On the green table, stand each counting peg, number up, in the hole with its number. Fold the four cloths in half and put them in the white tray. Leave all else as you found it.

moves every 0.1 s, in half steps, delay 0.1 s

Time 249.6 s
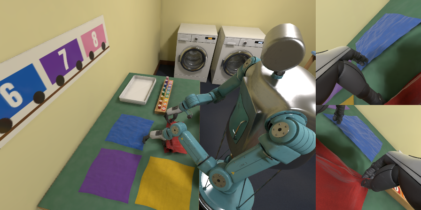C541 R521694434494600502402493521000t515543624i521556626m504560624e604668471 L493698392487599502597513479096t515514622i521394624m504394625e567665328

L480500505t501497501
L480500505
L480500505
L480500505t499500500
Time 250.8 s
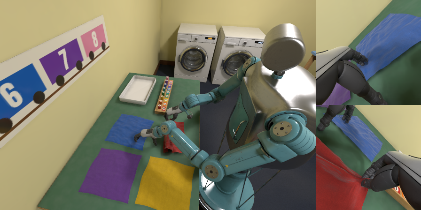C541 R521694434494600502402493521000t515543624i521556626m504560624e604668471 L481698395487599502597513479096t515514622i521394624m504394625e560660335

L480500505t501496502
L480500505
L480502505
L480500505t500497501
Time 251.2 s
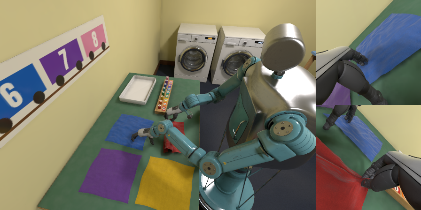C541 R521694434494600502402493521000t515543624i521556626m504560624e604668471 L476698397487599502597513479096t516512623i521394624m504394625e557658338

L481500504
L484500505
L489502504
L492502502t501498500
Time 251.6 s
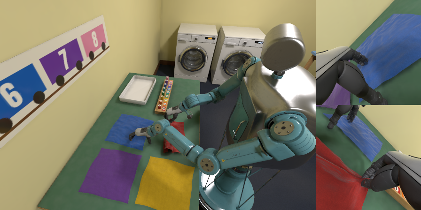C541 R521694434494600502402493521000t515543624i521556626m504560624e604668471 L473698397487599502597513479096t515512623i521394624m504394625e556655340

Lt501498500
hold
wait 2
Lt500499501
hold
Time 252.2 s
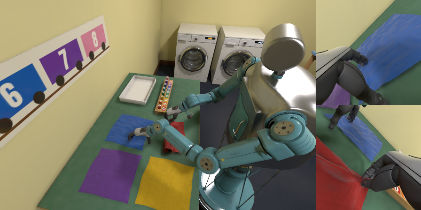C541 R521694434494600502402493521000t515543624i521556626m504560624e604668471 L473698398487599502597513479096t516511623i521394624m504394625e555655340

hold
Lt499500500
L500500500t500499500i500504501m500501500
L500496500t499494501i500510501m500507500
L502490499t499489501i500515501m500512500
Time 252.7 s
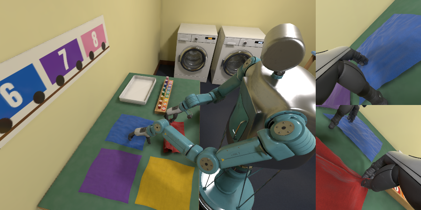C541 R521694434494600502402494521000t515543624i521556626m504560624e604668471 L473698398487599502597513479096t516511624i521395624m504394625e555655340

L503478498500500500500t500486501i500512500m500512500
L506464499501500497500t500488500i500511500m500512500
L512454497t500490500i500512500m500512500
L520450495500498496500t500489500i500512500m500512500
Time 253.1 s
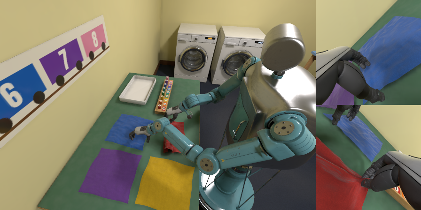C541 R521694434494600502402494521000t515543624i521556626m504560624e604668471 L474692397488599503597513480069t515495625i521414625m504410625e555655339

L533464490499496494500t500489500i500510500m500512500e499500478
L548482486500494496500t500490500i500505500m500507500e502506464
L557496483500494496500t500498500i500503500m500505500
L559498482500494496500t500497500m500504500
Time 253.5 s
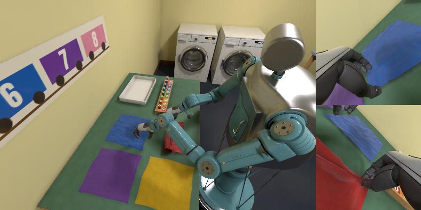C541 R521694434494600502402494521000t515543624i521556626m504560624e604668471 L480686395490599502598510482046t515484625i521425626m504422626e555656334

L559498482500494496500t500500499i500502500m500501500
L560500484499494494500t500494499i500504499m500502499
L559500482499492494500t500498500i501500500m500501500
L557500483500492496500t500496500i500502500m500502500
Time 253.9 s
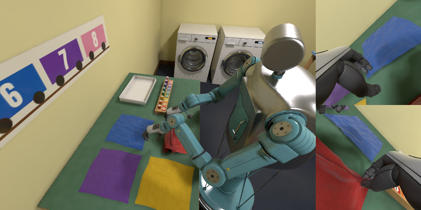C541 R521694434494600502402494521000t515543624i521556626m504560624e604668471 L494685391493600502599507487041t515482624i521427625m504425625e561661329

L557500483500494496500t500501500i500498500m500501500
L557500483497494495500t500501500
L559500482497494495500i500498500
L559500482500494496500m500499500
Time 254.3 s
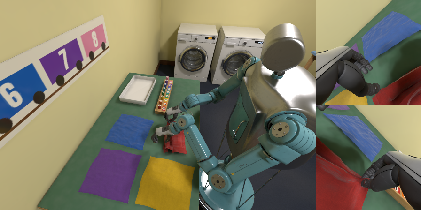C541 R521694434494600502402494521000t515543624i521556626m504560624e604668471 L506685387496600501600504492038t515480624i521427625m504426625e567665326

L554504485500494496500
L544508488500494496500
L530512492
L516514495
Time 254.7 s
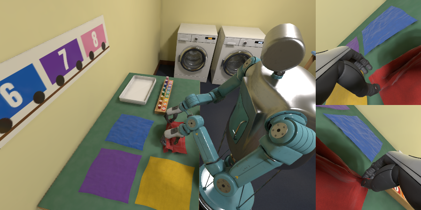C541 R521694434494600502402494521000t515543624i521556626m504560624e604668471 L518686384499600501600501496040t515480624i521426625m504426625e573668323

L505510497
L500504500
hold
hold
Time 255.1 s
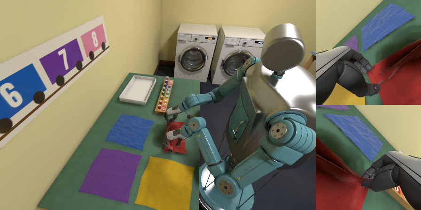C541 R521694434494600502402494521000t515543624i521556626m504560624e604668471 L520688383499600501600501497040t515480624i521426625m504426625e575669322

L500502500t500499500i500501500m500501500
L500506500m500501500
L501512502t500494500i500503500m500502500
L501516502t500499500i501500500m500500501
L501520502t500495500i500503500m500502500
